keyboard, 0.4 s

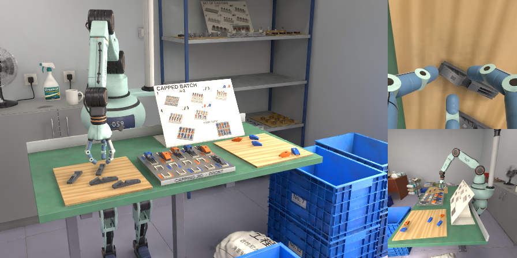R -370 558 1445, 0 100 0, 3 0 -100, 41, tips 0 -28 146, 25 15 146, -24 14 147. Base. Camera 603, 0 29 96, 100 1 0

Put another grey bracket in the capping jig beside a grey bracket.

> f12 x1
